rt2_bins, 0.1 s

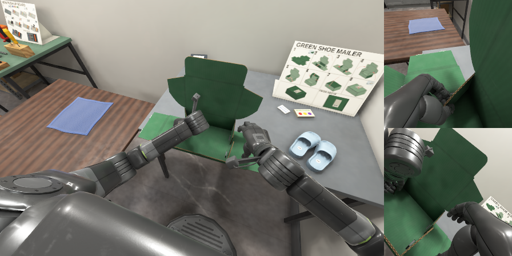R 419 -38 145, 33 12 -94, 88 33 35, 84, tips 15 -3 125, 21 96 125, 4 96 125, -12 97 122, -28 97 106. L 502 214 38, 54 -12 -83, 11 -97 22, 0, tips 16 -42 123, 19 -57 125, 4 -55 125, -12 -46 119, -28 -53 109. Base. Head 20 51. Camera 68 26 625, 58 22 -79, 35 -94 -1

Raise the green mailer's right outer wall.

0 122 112 121 131 118 119 32 128 128 128 128 128 128 128 128 128 128 128 128 128 128 128 128 128 128 128 128 128 255 128 128 128 128 128 128 128 128 128 128 128 128 128 128 128 128 128 128 128 128
